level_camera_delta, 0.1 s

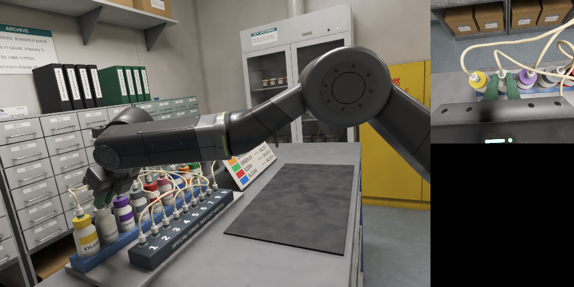R -298 213 573, -57 74 35, 52 0 85, 14. Base. Camera 356, -2 19 98, 99 13 0

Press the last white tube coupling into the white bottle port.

R501498500500500500514 B500500500
